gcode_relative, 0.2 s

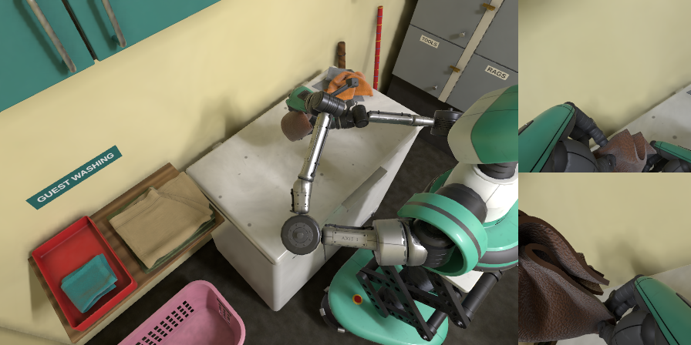R 564 90 1002, 4 95 -31, 100 -4 2, 0, tips 14 49 120, 21 59 126, 3 59 125, -13 53 122, -28 55 110. L 548 95 1147, 17 -24 -96, -97 10 -20, 0, tips 16 -40 122, 16 -60 124, 7 -45 63, -10 -43 56, -22 -42 51. Base. Camera 69 690 1906, 44 -36 -83, -68 -73 -4

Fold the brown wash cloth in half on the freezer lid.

T1 G91 G1 X0.2 Y-8.8 Z5.4 A-1.8 B0.0 C-0.8 S0.0
T1 M100 (thumb) 0.1 1.2 -0.6
T1 M100 (index) 0.0 -1.1 -0.6
T1 M100 (ring) 0.0 -1.2 0.0
T2 G91 G1 X0.2 Y0.5 Z0.2 A-0.3 B0.0 C-0.2 S0.0
